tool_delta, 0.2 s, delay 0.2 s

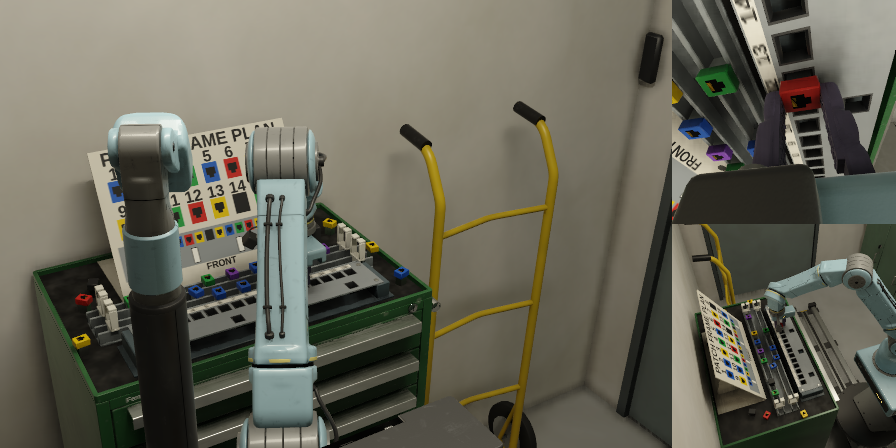R -64 820 1385, 0 100 0, 50 0 -87, 25. Base. Camera 886, 1 46 89, 100 -1 0

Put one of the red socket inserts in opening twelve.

R500500517500500500475
